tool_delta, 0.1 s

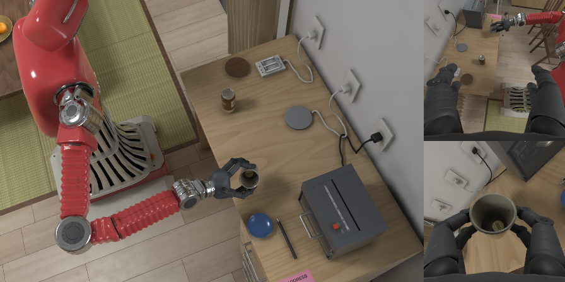R 45 1332 525, 83 39 39, 3 68 -73, 51, tips 18 -35 147, 18 32 146, -18 33 146, -18 -36 146. L -200 1007 1036, 30 67 -68, -90 -5 -44, 126, tips 18 74 147, 18 -74 147, -18 -74 147, -18 74 147. Camera 2160, -5 90 44, 100 6 0

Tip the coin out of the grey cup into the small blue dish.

R522519502496509532485t500511498i500483496m500482496r500517497 L500500500
